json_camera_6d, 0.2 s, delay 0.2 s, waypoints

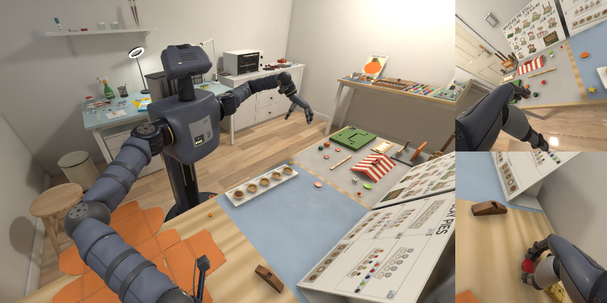R 20 439 428, 3 82 57, 98 8 -18, 27, tips 15 23 125, 24 64 126, 6 66 126, -10 40 66, -21 39 60. L 374 -170 1015, 3 82 57, -88 -25 40, 96, tips 15 12 123, 21 -106 124, 4 -106 125, -13 -107 122, -28 -104 102. Base. Camera 621, -3 -82 -57
{"right": {"position": [0.020, 0.439, 0.428], "rotation": [0.191, -0.566, 0.802, 0.981, 0.083, -0.176], "gripper": 0.027, "thumb": [0.015, 0.023, 0.125], "index": [0.024, 0.064, 0.126], "middle": [0.006, 0.066, 0.126], "ring": [-0.010, 0.040, 0.066], "little": [-0.021, 0.039, 0.060]}, "left": {"position": [0.374, -0.170, 1.015], "rotation": [-0.473, 0.514, -0.716, -0.880, -0.251, 0.402], "gripper": 0.096, "thumb": [0.015, 0.012, 0.123], "index": [0.021, -0.106, 0.124], "middle": [0.004, -0.106, 0.125], "ring": [-0.013, -0.107, 0.122], "little": [-0.028, -0.104, 0.102]}, "base": [0.000, 0.000, 0.000]}

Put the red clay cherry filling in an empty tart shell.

{"right": {"position": [0.022, 0.397, 0.411], "rotation": [0.183, -0.568, 0.802, 0.983, 0.082, -0.166], "gripper": 0.011, "thumb": [0.016, 0.031, 0.123], "index": [0.024, 0.062, 0.125], "middle": [0.006, 0.064, 0.124], "ring": [-0.010, 0.041, 0.061], "little": [-0.021, 0.040, 0.056]}, "left": {"position": [0.374, -0.170, 1.014], "rotation": [-0.473, 0.514, -0.715, -0.881, -0.252, 0.402], "gripper": 0.096, "thumb": [0.015, 0.012, 0.123], "index": [0.021, -0.106, 0.124], "middle": [0.004, -0.106, 0.125], "ring": [-0.013, -0.107, 0.122], "little": [-0.028, -0.104, 0.102]}, "base": [0.000, 0.000, 0.000]}
